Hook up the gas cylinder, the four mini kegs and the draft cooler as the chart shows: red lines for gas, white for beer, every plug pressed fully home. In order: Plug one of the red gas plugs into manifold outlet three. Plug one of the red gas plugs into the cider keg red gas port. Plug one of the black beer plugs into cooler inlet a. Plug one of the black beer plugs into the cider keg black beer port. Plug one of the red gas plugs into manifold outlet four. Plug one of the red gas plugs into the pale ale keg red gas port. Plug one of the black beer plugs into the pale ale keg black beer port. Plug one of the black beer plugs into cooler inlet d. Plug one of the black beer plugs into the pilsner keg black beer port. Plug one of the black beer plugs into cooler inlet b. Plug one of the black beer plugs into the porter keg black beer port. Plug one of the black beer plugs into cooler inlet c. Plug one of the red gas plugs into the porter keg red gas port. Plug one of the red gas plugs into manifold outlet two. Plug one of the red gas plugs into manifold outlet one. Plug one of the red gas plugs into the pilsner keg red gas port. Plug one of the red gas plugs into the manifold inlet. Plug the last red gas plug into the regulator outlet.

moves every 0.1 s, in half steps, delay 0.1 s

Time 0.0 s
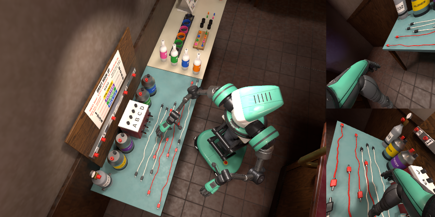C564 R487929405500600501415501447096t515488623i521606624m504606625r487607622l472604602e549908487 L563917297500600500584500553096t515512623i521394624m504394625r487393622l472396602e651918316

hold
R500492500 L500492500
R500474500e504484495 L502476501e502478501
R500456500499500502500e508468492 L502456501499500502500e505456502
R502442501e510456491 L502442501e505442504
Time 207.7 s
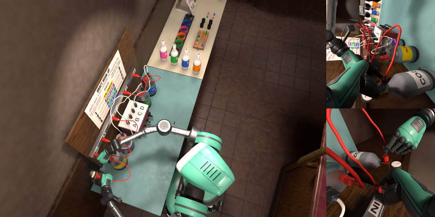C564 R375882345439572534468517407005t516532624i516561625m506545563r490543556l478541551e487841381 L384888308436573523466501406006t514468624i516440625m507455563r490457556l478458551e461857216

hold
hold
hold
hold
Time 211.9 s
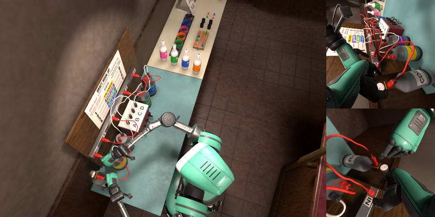C564 R392865338445570546448515416030t516516624i515577626m506544573r490540564l478539559e495822388 L397872303432573507489500401029t516484624i515423625m507456573r490461563l478460558e468849206

R615504497499536502500r500500501 L554502447500464500500r500499502
R616506501499536502500 L549506439500462500500
R616508501499536502500 L550512432498464499500
R613508502499536502500e525466502 L552510431498464499500
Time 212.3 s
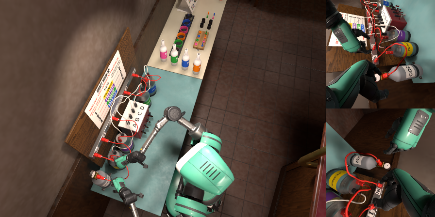C564 R416865337456569557429512430029t515516624i515577626m506543574r490540566l479539559e503812393 L408871292432572490515500401029t515484624i515423625m507456574r490460566l479461559e477848197

R609508505499534502500e523468497 L554510432500466500500
R595510507499530502500e517476497 L553510445500472500500
R576510507499524502500e512484499 L545510459499480497500
R552506506500516500500e508488497 L527504479
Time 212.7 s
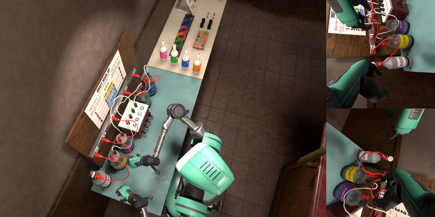C564 R438867338467569565415509448029t515516624i515577626m506543574r490540566l479539559e508806394 L419873278435572475536500407029t515484624i515423625m507456574r490460566l479461559e489847190

R534504507499510497500 L509502491499496497500
R518502504499506497500
hold
hold
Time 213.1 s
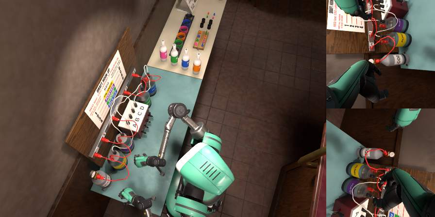C564 R446868340472569567411508455029t515516624i515577626m506543574r490540566l479539559e509804394 L423874275437573472541499409029t515484624i515423625m507456574r490460566l479461559e492846188

hold
hold
hold
hold
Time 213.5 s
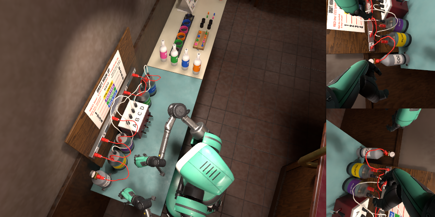C564 R446868339473569567411509455029t515516624i515577626m506543574r490540566l479539559e509804394 L423874275437573472541499409029t515484624i515423625m507456574r490460566l479461559e492846189

hold
R500500500
hold
hold
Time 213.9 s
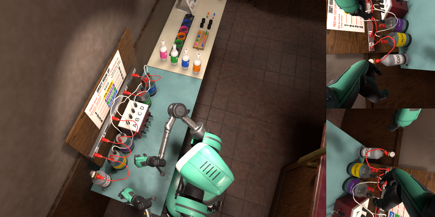C564 R446868340473569567411509455029t515516624i515577626m506543574r490540566l479539559e509804394 L423874275437573471541499409029t515484624i515423625m507456574r490460566l479461559e492846189

hold
hold
hold
hold
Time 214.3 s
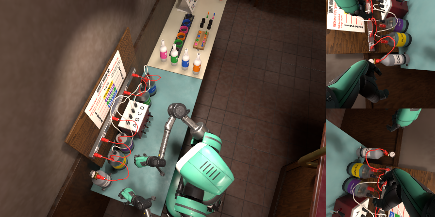C564 R446868339473569567411509455029t515516624i515577626m506543574r490540566l479539559e509804394 L423874275437573472541499409029t515484624i515423625m507456574r490460566l479461559e492846189

done
